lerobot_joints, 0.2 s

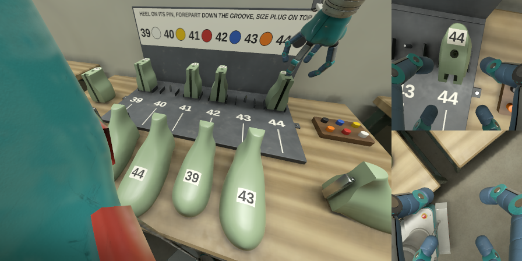R joints 81 89 -86 136 -107 67 29, 383 -324 225, 31 -1 -95, -72 -66 -23, 65, tips 0 -40 123, 39 0 123, 0 39 123, -39 0 123. L joints 81 32 -78 63 -110 82 49, 617 206 173, 24 23 -94, 97 -4 23, 66, tips 0 40 123, 39 0 123, 0 -40 123, -40 0 123. Torso joints 512. Base. Head 51 43. Camera 128 65 311, 46 57 -68, 78 -63 0
{"right_j1.pos": 80.6, "right_j2.pos": 88.5, "right_j3.pos": -86.0, "right_j4.pos": 136.5, "right_j5.pos": -106.9, "right_j6.pos": 66.7, "right_j7.pos": 29.4, "right_grip.pos": 52, "right_thumb_x.pos": 0.0, "right_thumb_y.pos": -39.5, "right_thumb_z.pos": 123.0, "right_index_x.pos": 39.3, "right_index_y.pos": 0.0, "right_index_z.pos": 123.1, "right_middle_x.pos": 0.0, "right_middle_y.pos": 39.3, "right_middle_z.pos": 123.1, "right_ring_x.pos": -39.3, "right_ring_y.pos": 0.0, "right_ring_z.pos": 123.1, "left_j1.pos": 81.1, "left_j2.pos": 32.3, "left_j3.pos": -78.5, "left_j4.pos": 63.1, "left_j5.pos": -109.9, "left_j6.pos": 82.1, "left_j7.pos": 48.5, "left_grip.pos": 52, "left_thumb_x.pos": 0.0, "left_thumb_y.pos": 39.8, "left_thumb_z.pos": 122.6, "left_index_x.pos": 39.4, "left_index_y.pos": 0.0, "left_index_z.pos": 122.9, "left_middle_x.pos": 0.0, "left_middle_y.pos": -39.6, "left_middle_z.pos": 123.2, "left_ring_x.pos": -39.7, "left_ring_y.pos": 0.0, "left_ring_z.pos": 123.2, "t1.pos": 512.3, "forward.pos": 0.0, "left.pos": 0.0, "turn_left.pos": 0.0, "pan.pos": 51.0, "tilt.pos": 42.9}

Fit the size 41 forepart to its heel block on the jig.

{"right_j1.pos": 80.6, "right_j2.pos": 88.5, "right_j3.pos": -85.9, "right_j4.pos": 136.5, "right_j5.pos": -106.9, "right_j6.pos": 66.7, "right_j7.pos": 29.4, "right_grip.pos": 52, "right_thumb_x.pos": 0.0, "right_thumb_y.pos": -39.4, "right_thumb_z.pos": 123.0, "right_index_x.pos": 39.6, "right_index_y.pos": 0.0, "right_index_z.pos": 123.1, "right_middle_x.pos": 0.0, "right_middle_y.pos": 39.6, "right_middle_z.pos": 123.1, "right_ring_x.pos": -39.6, "right_ring_y.pos": 0.0, "right_ring_z.pos": 123.1, "left_j1.pos": 82.3, "left_j2.pos": 28.1, "left_j3.pos": -77.1, "left_j4.pos": 64.0, "left_j5.pos": -107.8, "left_j6.pos": 89.1, "left_j7.pos": 65.8, "left_grip.pos": 47, "left_thumb_x.pos": 0.0, "left_thumb_y.pos": 35.0, "left_thumb_z.pos": 122.1, "left_index_x.pos": 32.9, "left_index_y.pos": 0.0, "left_index_z.pos": 121.9, "left_middle_x.pos": 0.0, "left_middle_y.pos": -32.7, "left_middle_z.pos": 122.1, "left_ring_x.pos": -33.3, "left_ring_y.pos": 0.0, "left_ring_z.pos": 122.1, "t1.pos": 512.3, "forward.pos": 0.2, "left.pos": 0.0, "turn_left.pos": 0.0, "pan.pos": 51.0, "tilt.pos": 42.9}
